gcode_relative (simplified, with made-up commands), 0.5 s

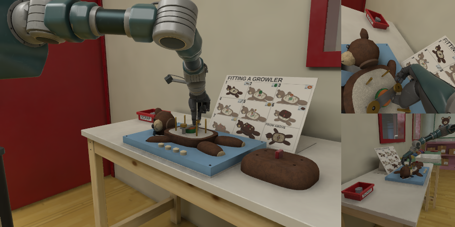R 531 -366 69, -3 0 -100, 96 26 -3, 35, tips 15 22 125, 23 71 126, 6 72 125, -10 40 66, -21 39 59. Base. Camera -390 -808 308, 84 51 -20, 51 -86 -2

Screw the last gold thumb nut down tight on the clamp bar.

G91 G1 X0.2 Y-0.6 Z0.6 A0.5 B-0.3 C33.8 S35.3
